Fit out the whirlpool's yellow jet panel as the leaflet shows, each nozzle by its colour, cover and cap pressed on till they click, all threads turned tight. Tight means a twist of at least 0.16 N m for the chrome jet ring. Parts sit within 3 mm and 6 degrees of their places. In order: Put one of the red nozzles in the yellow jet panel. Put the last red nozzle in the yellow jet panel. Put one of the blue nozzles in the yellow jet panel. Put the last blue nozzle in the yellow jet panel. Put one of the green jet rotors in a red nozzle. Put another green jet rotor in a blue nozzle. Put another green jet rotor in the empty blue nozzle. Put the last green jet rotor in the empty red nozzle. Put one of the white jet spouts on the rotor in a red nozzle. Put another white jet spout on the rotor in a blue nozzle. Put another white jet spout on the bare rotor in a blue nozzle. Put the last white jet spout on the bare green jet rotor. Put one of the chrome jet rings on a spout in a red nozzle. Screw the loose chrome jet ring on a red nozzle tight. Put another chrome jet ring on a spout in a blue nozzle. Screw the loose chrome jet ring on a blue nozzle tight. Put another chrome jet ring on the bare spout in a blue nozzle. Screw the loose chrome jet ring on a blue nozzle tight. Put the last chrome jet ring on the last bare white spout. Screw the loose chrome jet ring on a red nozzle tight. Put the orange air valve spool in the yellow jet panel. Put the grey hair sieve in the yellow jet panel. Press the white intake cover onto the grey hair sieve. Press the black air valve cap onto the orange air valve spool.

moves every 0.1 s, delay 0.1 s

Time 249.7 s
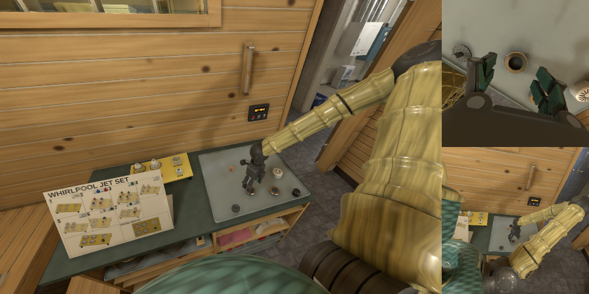C540 R542666371500600500576500564077e620519346 E478540

R500519500e494511511
R500524500e494515513
R500524500e493515513
R500520500e493513511
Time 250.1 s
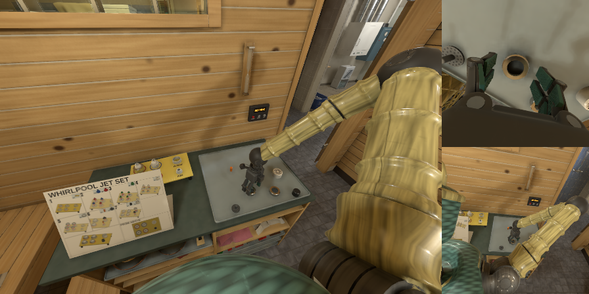C540 R542676371500600500576500564077e617524351 E478540

R500513500e496508507
R500506499e499505503
R500502500
hold
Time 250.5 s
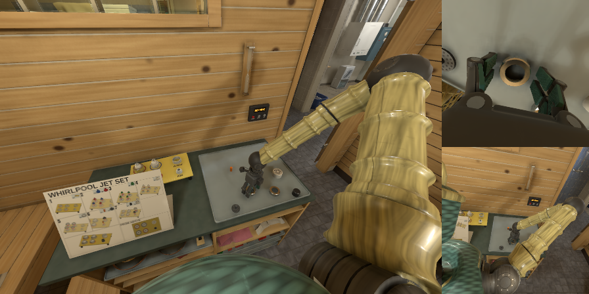C540 R543680371500600500576500564077e616527354 E478540

hold
R499499499500500500474
hold
hold
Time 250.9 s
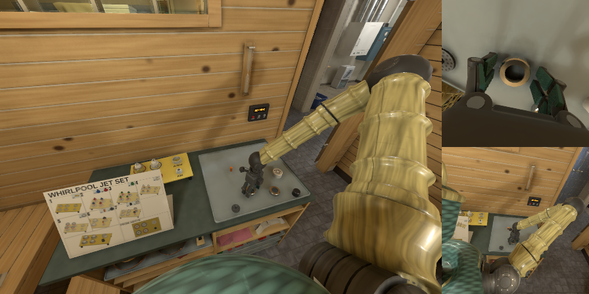C540 R543679371500600500576500564059e616527353 E478540

hold
hold
hold
R500494500500500500495
R499486499
